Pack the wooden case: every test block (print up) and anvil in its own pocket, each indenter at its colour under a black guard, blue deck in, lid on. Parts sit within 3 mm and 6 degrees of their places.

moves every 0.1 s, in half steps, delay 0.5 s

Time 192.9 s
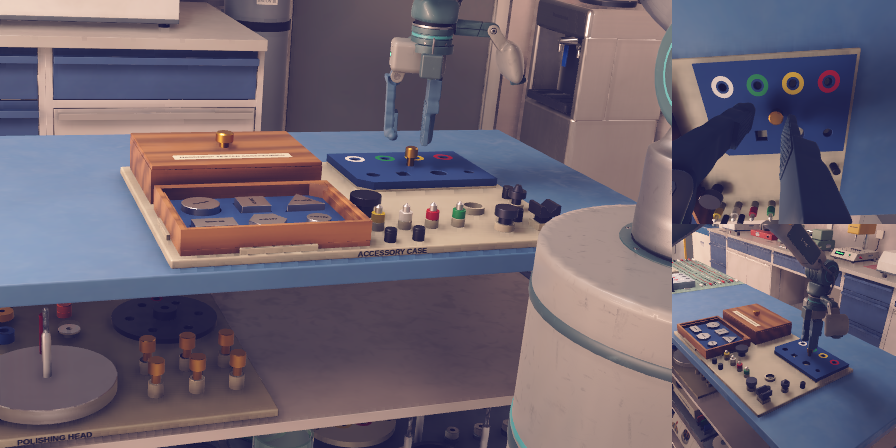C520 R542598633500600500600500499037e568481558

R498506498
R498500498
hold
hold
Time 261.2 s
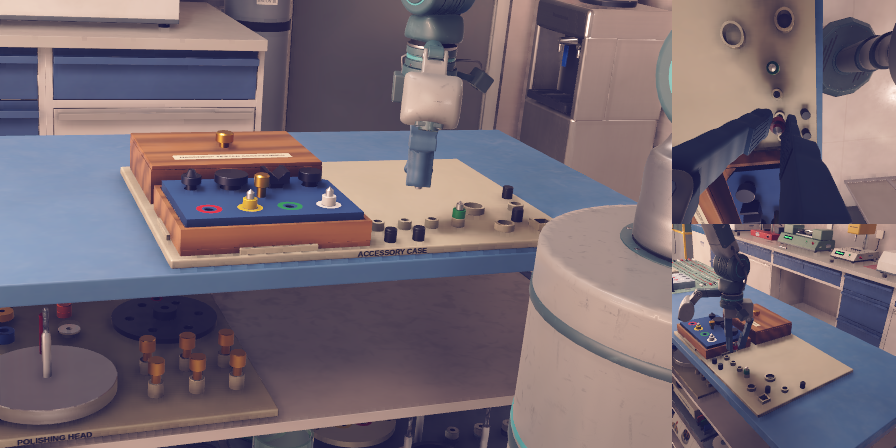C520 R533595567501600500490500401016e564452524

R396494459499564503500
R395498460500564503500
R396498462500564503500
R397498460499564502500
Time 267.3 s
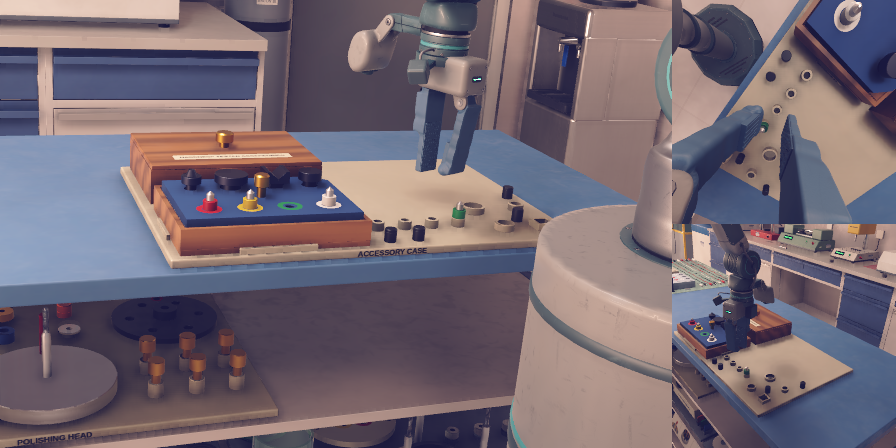C520 R541593574499600499434500576027e568451525

R501504498
hold
hold
hold
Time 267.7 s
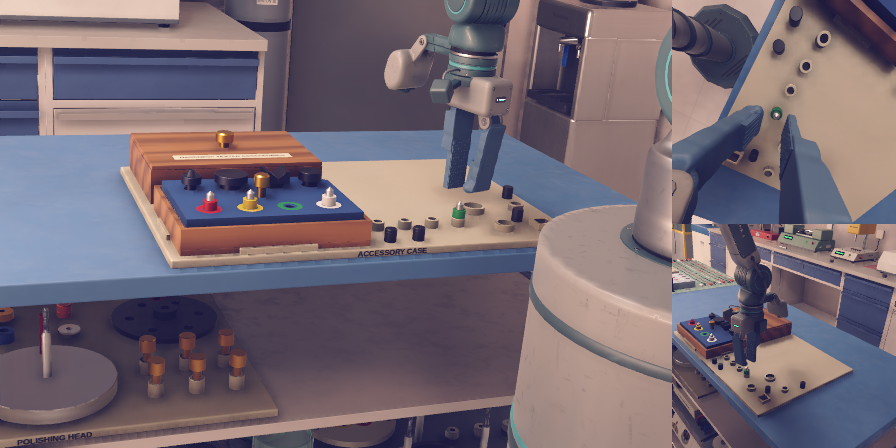C520 R549599578499600499443500582027e571454532

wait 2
R503502499
R503506499
R503518499
R501526498
R501532498
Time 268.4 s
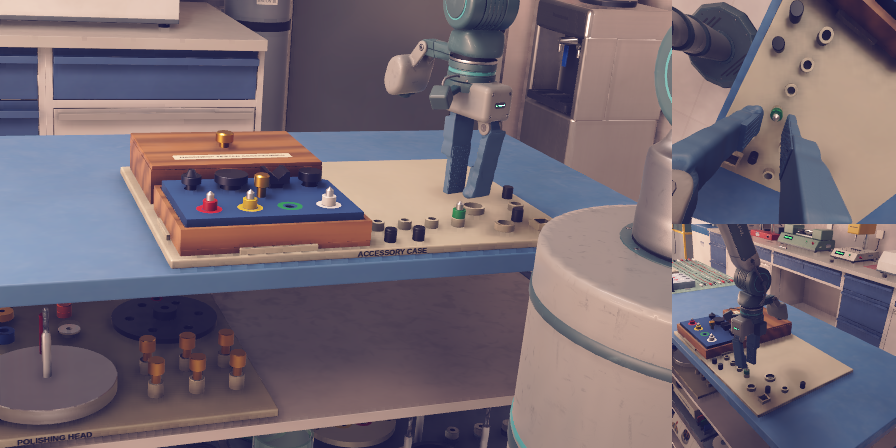C520 R549601578500600500443500582027e570455533

R502532497
R503520495
R505508493
hold
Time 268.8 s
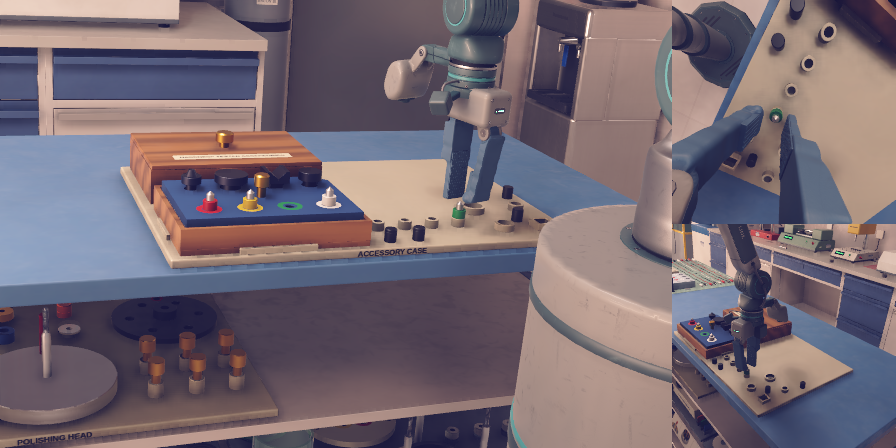C520 R549604578500600500443500582027e570456534

hold
R501498498
hold
hold
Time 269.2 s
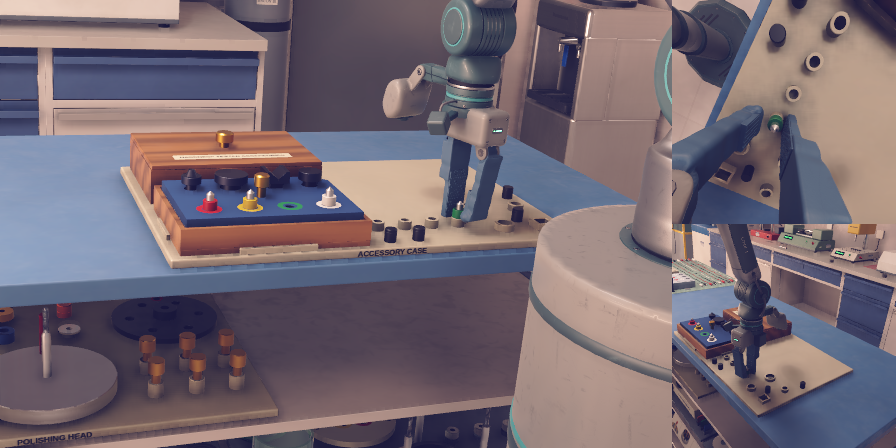C520 R550609578500600500443500582027e568460538

R501498498500500500485
hold
hold
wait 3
R502492497500500500494
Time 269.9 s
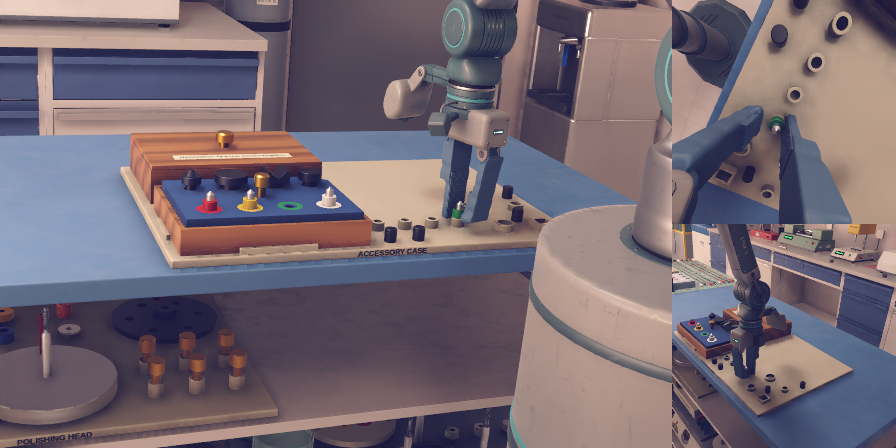C520 R550609578500600500443500582027e568460538

R502486497
R502480497
R503474499
R497466498
R487454494
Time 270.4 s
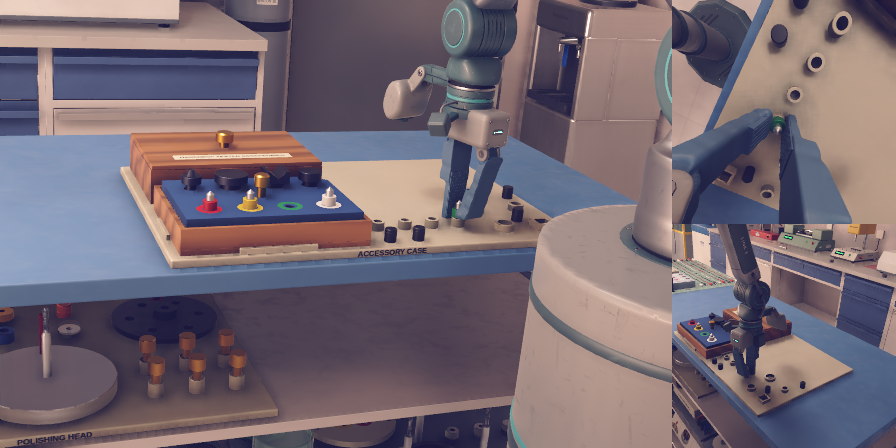C520 R550609578500600500443500582016e568460538

R470448484
R449450475
R429456468
R417462462
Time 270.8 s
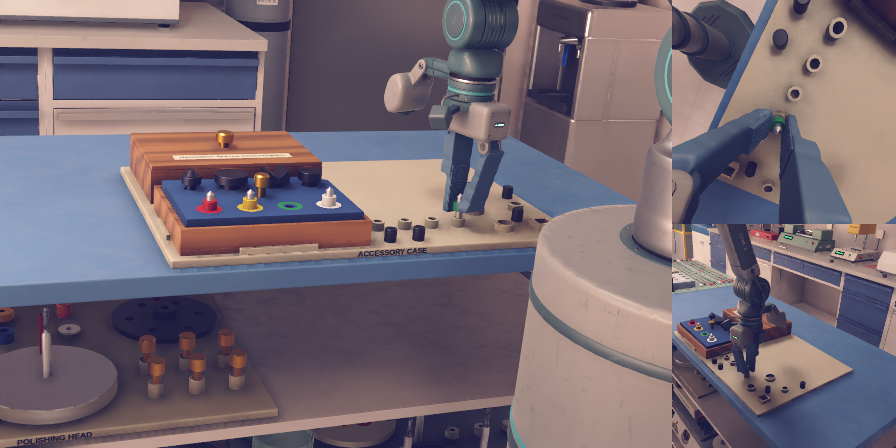C520 R550606577500600500443500582016e569458536

R409468459
R407474458
R407480458
R407486458
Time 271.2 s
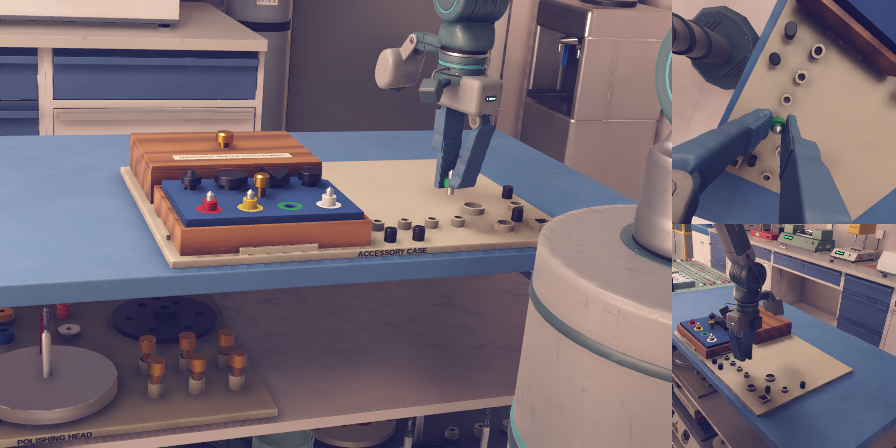C520 R544597575500600500443500582016e568453529

R406492457
R406494457
R411498460
R422504466
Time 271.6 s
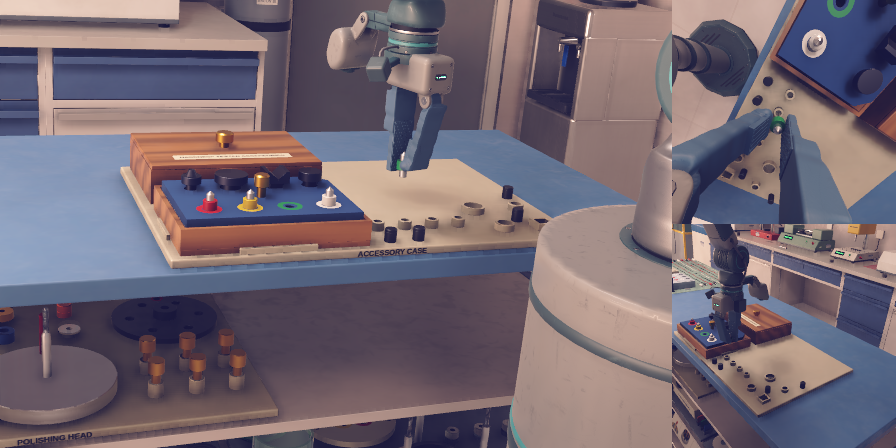C520 R526591568501600500443500582016e562451521

R439512472
R460522480
R479526488
R492524494
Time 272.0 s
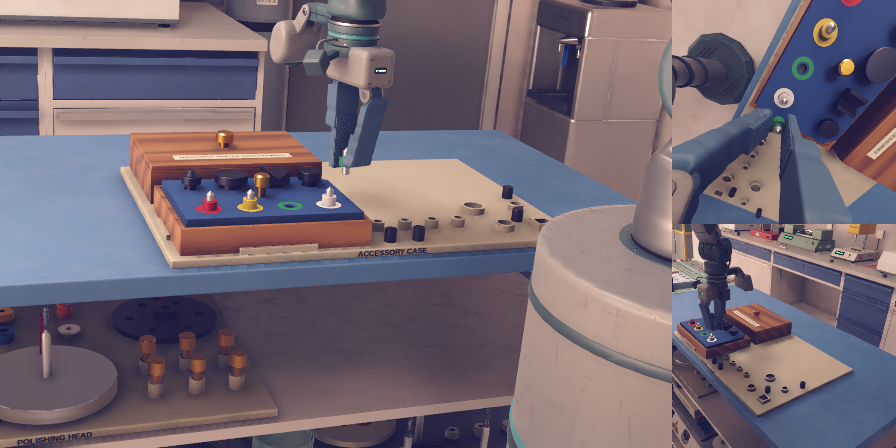C520 R507589560501600500443500582016e553453517

R499518497
R502516497
R502512497
R501504498
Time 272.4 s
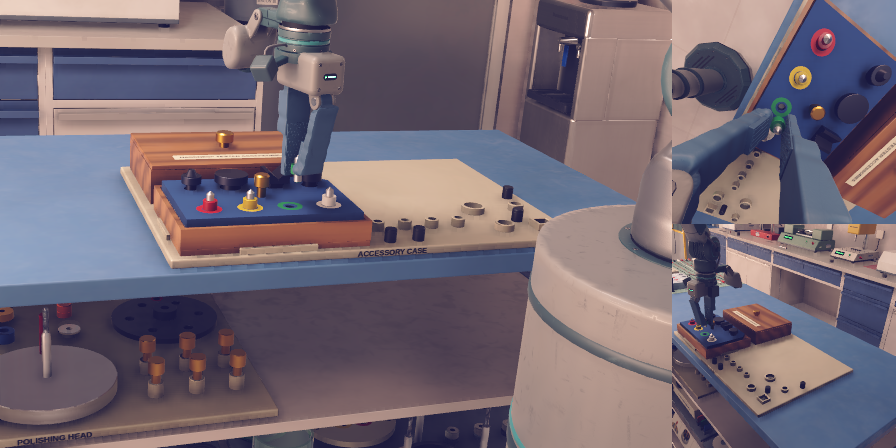C520 R493592554500600500443500582016e545457515

hold
hold
hold
hold
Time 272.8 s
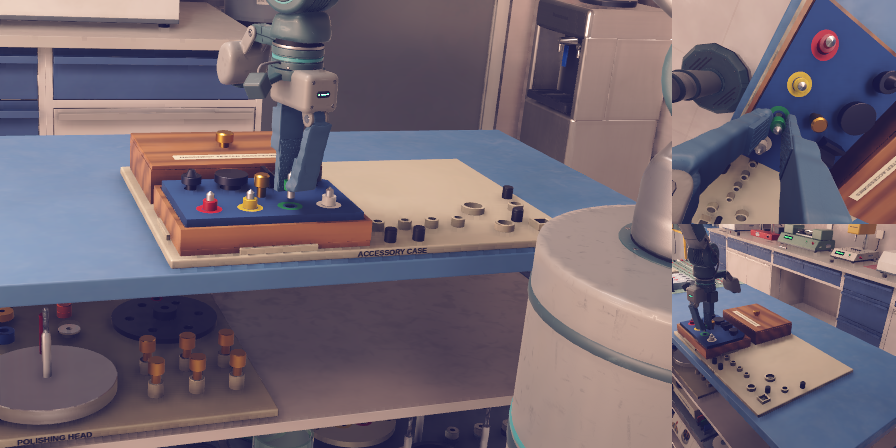C520 R492597554500600500443500582016e542460517

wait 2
R501500498502500501500
R501506498
R502510497
R502510497
R504508498
hold
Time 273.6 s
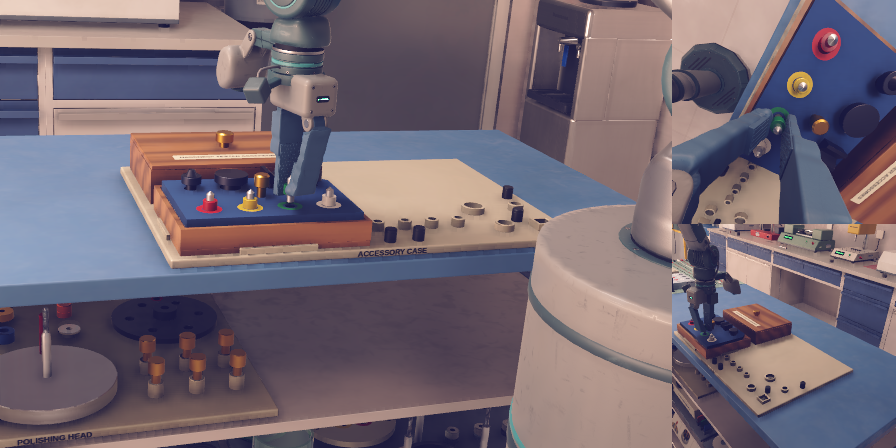C520 R492598554500600500443500582016e542460517

hold
R501496498
hold
hold
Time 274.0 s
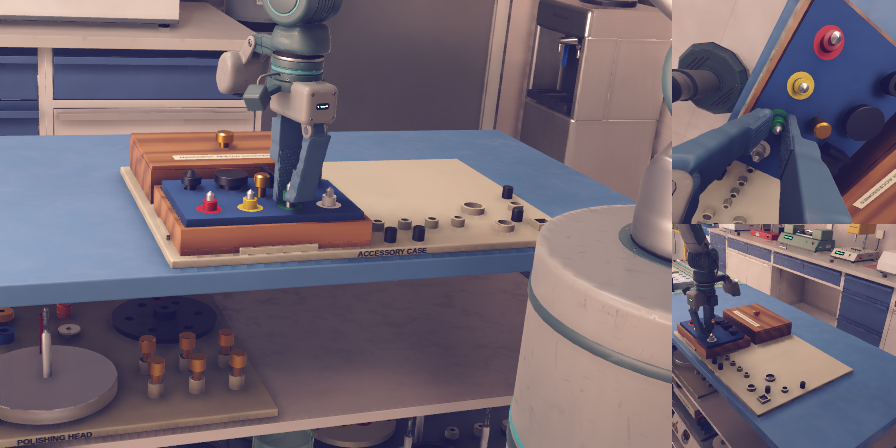C520 R492600554499600500443499582016e541461518

R502498497500500500513
hold
hold
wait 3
R500490500
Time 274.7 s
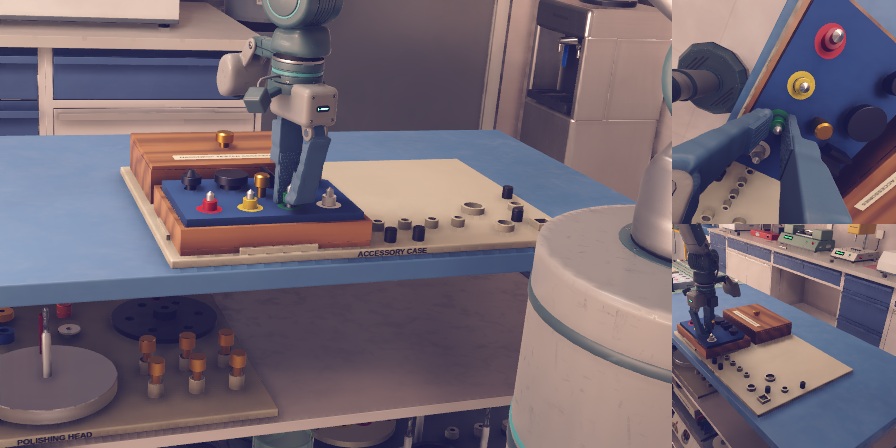C520 R492601554499600500443499582016e541462518

R498476503
R504460505
R515448503500504500500
R538448502500508500500
R563462504500514500500
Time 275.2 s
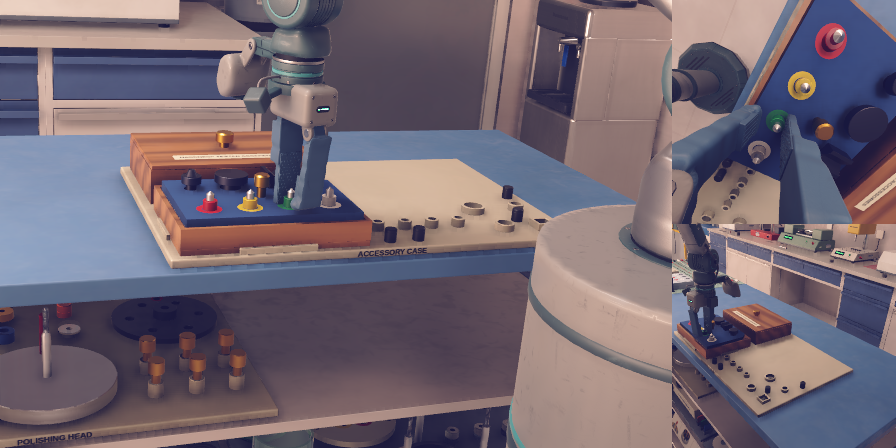C520 R492601553499600500443500582029e541462518

R587480506500518500500
R602494509500522500500
R603508508500522500500
R597522507501522498500
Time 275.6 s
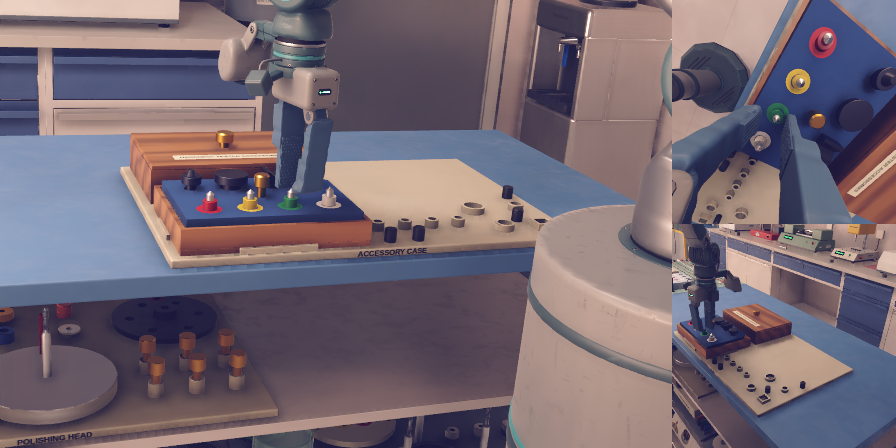C520 R493594554499600500444500583029e544458516

R575532504499516497500
R551538502501510498500
R530544501501506498500
R513548499
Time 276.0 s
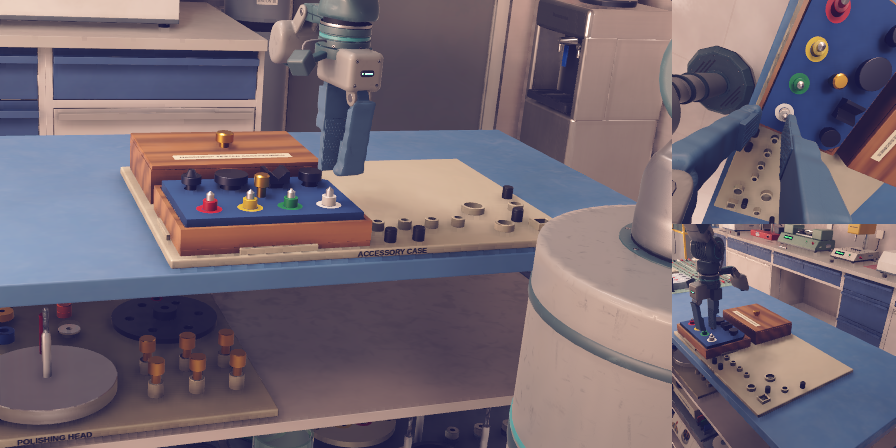C520 R508589556499600500454499589029e554452515

R504542499
R501530498
R503516499
hold
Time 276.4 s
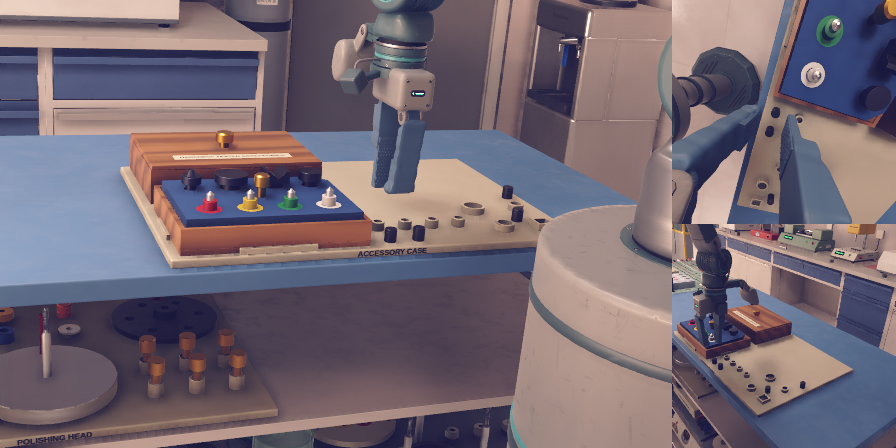C520 R524595557499600500465500594029e559451519

hold
hold
hold
hold
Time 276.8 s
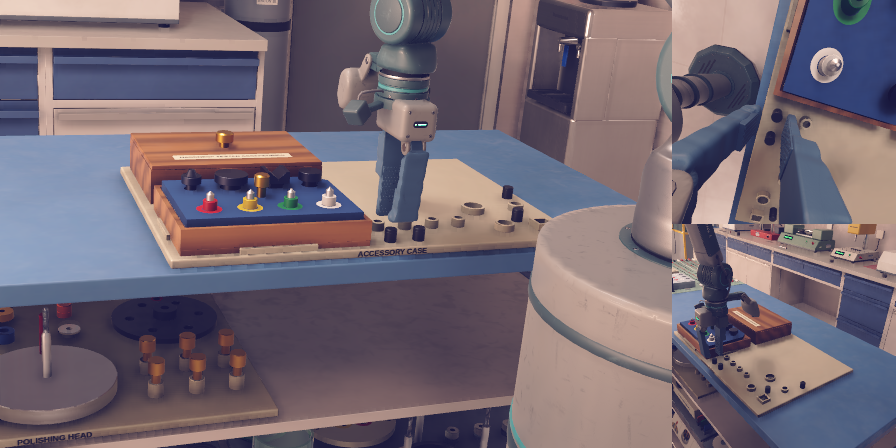C520 R525604557500600500466500594029e555456524

hold
R501500498
R501504498
R501518498
R501530496
R502526494
R502510494
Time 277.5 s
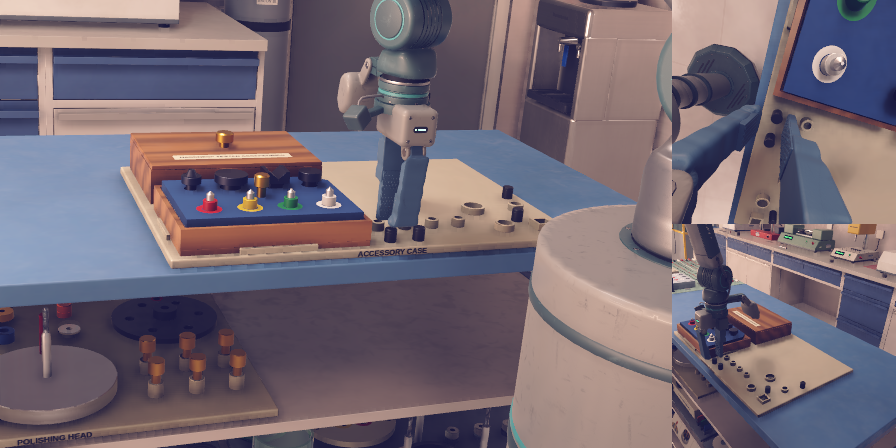C520 R526605558500600500466500594029e555456524

R504500495
hold
hold
hold
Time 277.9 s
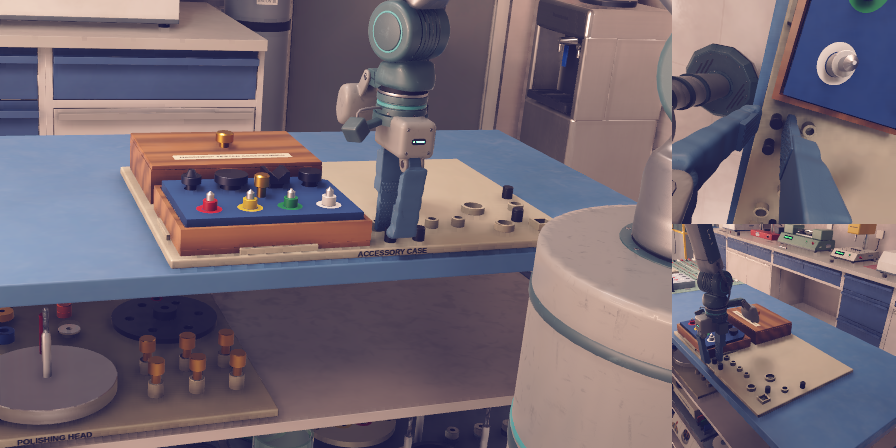C520 R525610557500600500466500594029e553459526

R501496498499500502483
hold
hold
hold
hold
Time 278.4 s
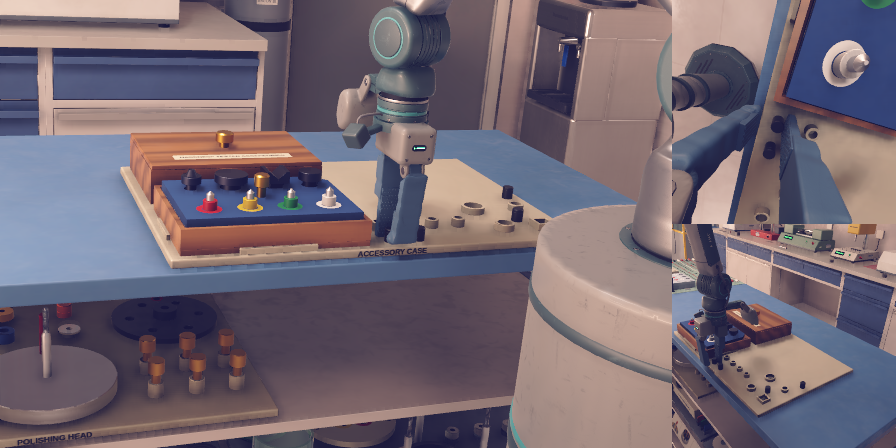C520 R526611557500600500466500594029e552460527

hold
R503492499500500500496
R503478497
R497450497500498500500
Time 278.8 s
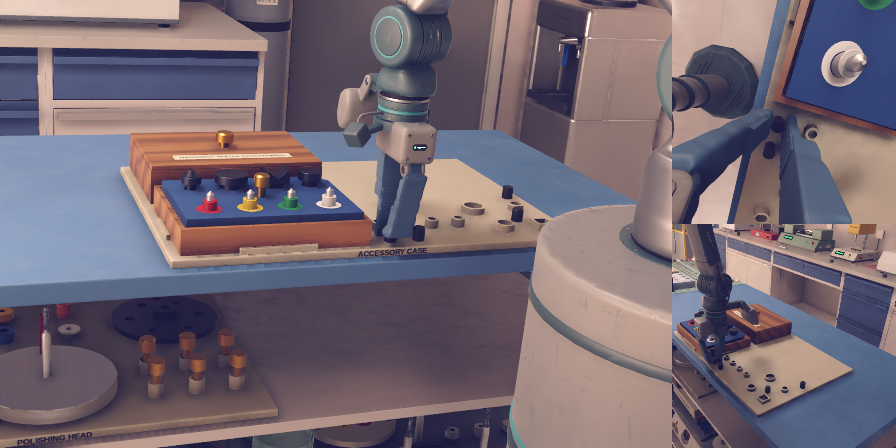C520 R526611557499600500466500594015e552459527

R486414497500494500500
R466400500500488500500
R444408500501480498500
R428438501501474498500
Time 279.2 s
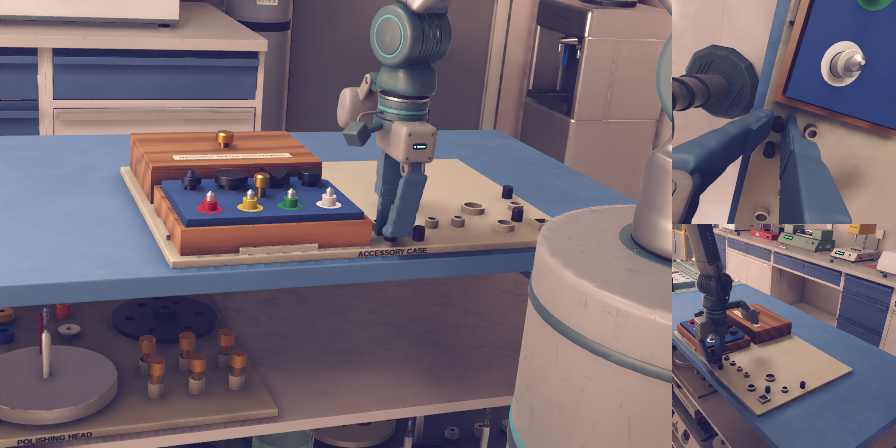C520 R526610557499600500466500594015e552459527

R422468502500472500500
R434496502499476502500
R453516501499484502500
R475522498501492503500
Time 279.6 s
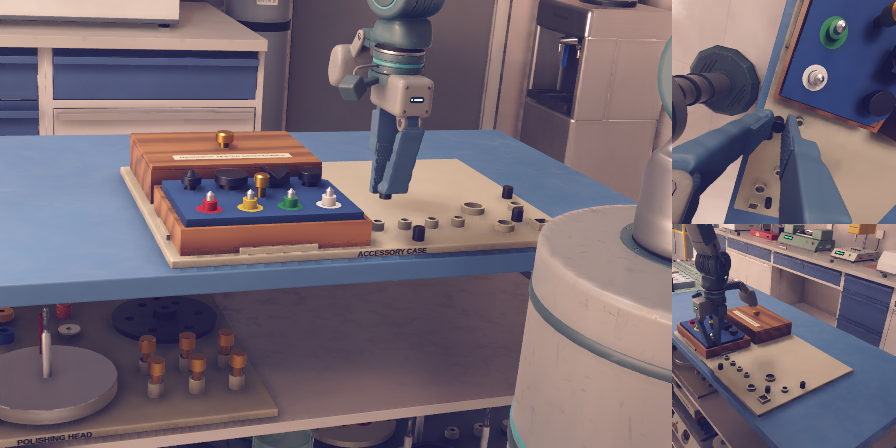C520 R521594557499600500461499592015e558452519

R492520497
R499512497
R503506499500500500500
R501500498
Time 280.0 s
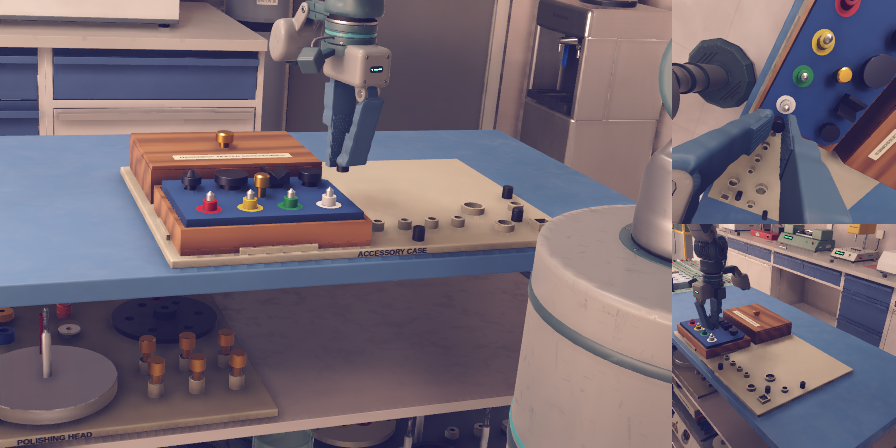C520 R507589558500600500445500584015e554452515

hold
hold
hold
hold
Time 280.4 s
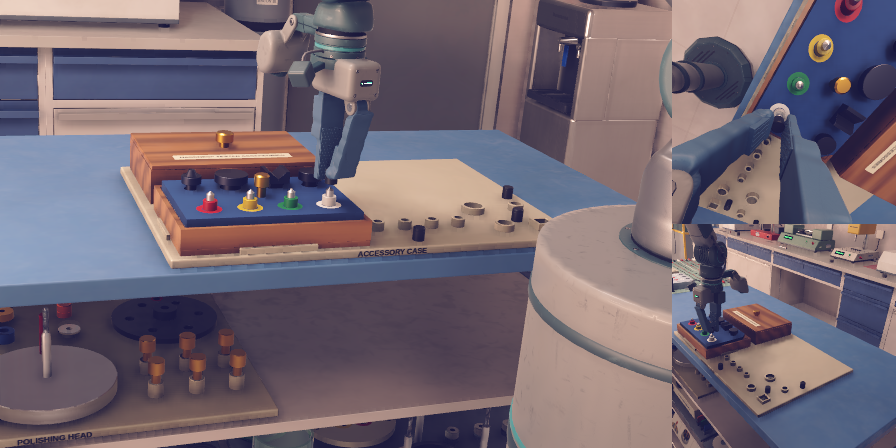C520 R505593558499600500444499583015e551455517

hold
R504498498
R504500498
R504506498
R501512498
R501516498
R501516498
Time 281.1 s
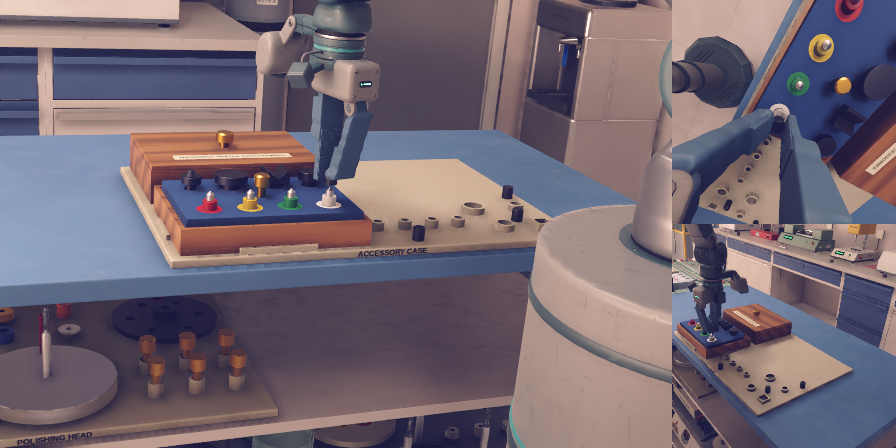C520 R505593558499600500443500582015e550455517

R504510498
hold
hold
R502500497500500500514
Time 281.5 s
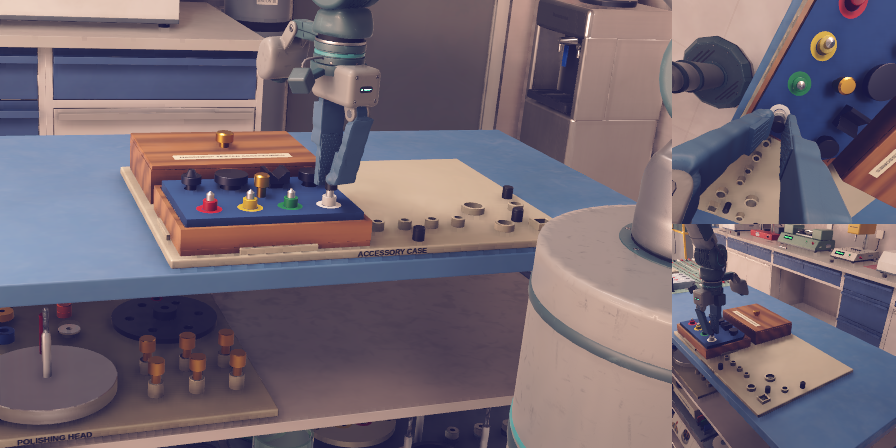C520 R505595558499600500443500582015e550456518

hold
hold
hold
R500490500
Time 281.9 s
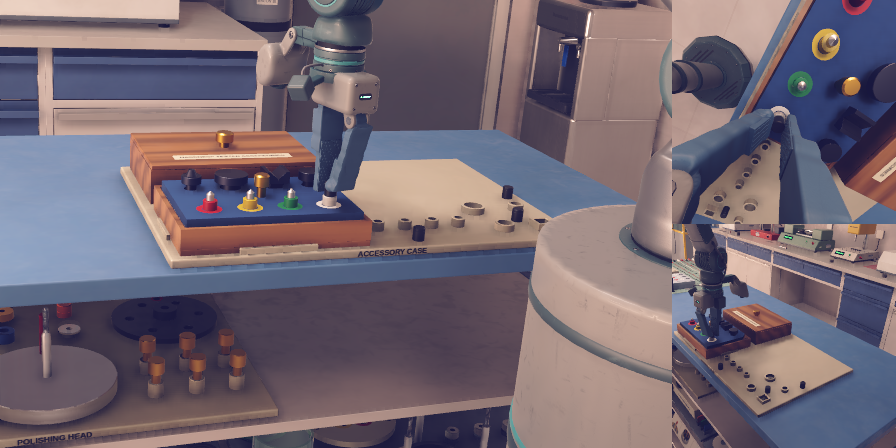C520 R505597558499600500443500582015e549457519

R499478502
R504466505500496500500
R514460507500492500500
R531466515500482500500
